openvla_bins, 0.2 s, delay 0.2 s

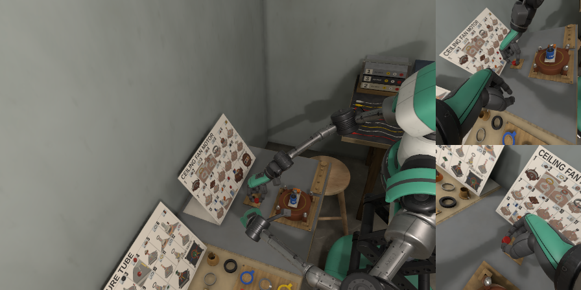R 162 228 1358, 8 85 53, -97 -4 22, 6, tips 15 32 124, 15 62 125, 7 45 63, -10 42 56, -22 41 51. L 159 301 1185, 31 64 71, 32 63 -71, 0, tips 15 -37 124, 16 -57 125, 6 -44 74, -10 -40 66, -21 -39 60. Base. Camera 1235, -13 -71 -70

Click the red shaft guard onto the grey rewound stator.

154 111 118 128 132 132 0 128 128 128 128 128 128 128 128 128 128 128 128 128 128 128 128 128 128 128 128 128 1 128 128 128 128 128 128 128 128 128 128 128 128 128 128 128 128 128 128
